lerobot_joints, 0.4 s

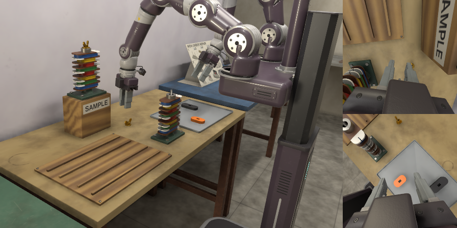R joints 5 15 33 128 -70 -28 10, 358 -119 1005, 27 41 -87, 82 -57 -1, 65. L joints 3 61 -2 94 -4 25 74, 521 217 915, 5 3 -100, 96 -29 3, 27. Torso joints 809. Base. Camera -276 1169 1347, 48 -80 -35, -84 -53 7
{"right_j1.pos": 5.4, "right_j2.pos": 14.5, "right_j3.pos": 32.8, "right_j4.pos": 128.0, "right_j5.pos": -69.7, "right_j6.pos": -27.6, "right_j7.pos": 10.0, "right_grip.pos": 69, "left_j1.pos": 2.7, "left_j2.pos": 60.8, "left_j3.pos": -2.1, "left_j4.pos": 93.5, "left_j5.pos": -3.9, "left_j6.pos": 25.0, "left_j7.pos": 73.8, "left_grip.pos": 29, "t1.pos": 808.6, "forward.pos": 0.0, "left.pos": 0.0, "turn_left.pos": 0.0}

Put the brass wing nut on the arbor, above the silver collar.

{"right_j1.pos": 5.4, "right_j2.pos": 14.5, "right_j3.pos": 32.8, "right_j4.pos": 128.0, "right_j5.pos": -69.8, "right_j6.pos": -27.6, "right_j7.pos": 10.0, "right_grip.pos": 69, "left_j1.pos": -4.3, "left_j2.pos": 75.6, "left_j3.pos": -4.8, "left_j4.pos": 74.7, "left_j5.pos": -0.2, "left_j6.pos": 34.4, "left_j7.pos": 94.6, "left_grip.pos": 29, "t1.pos": 808.6, "forward.pos": 0.0, "left.pos": 0.0, "turn_left.pos": 0.0}
